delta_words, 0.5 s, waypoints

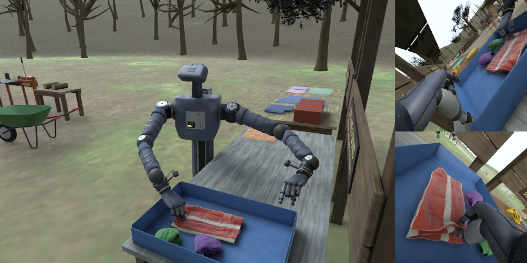R -95 782 994, 13 98 -13, 72 -19 -66, 0, tips 15 36 124, 17 55 125, 6 44 67, -10 41 59, -21 40 53. L 370 675 950, -28 86 -43, 70 49 53, 62, tips 15 6 124, 15 -99 125, 6 -43 74, -10 -40 66, -22 -39 59. Base. Camera 1616, -1 34 94, 100 2 0

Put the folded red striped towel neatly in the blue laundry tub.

R left 13 down 2 away 12 tipaway 2 tipleft 2 open 27t499482501i498520500m500500507r500500506l500499506 L right 0 close 1t500500500i500501500m500500500l500500500 B500500500
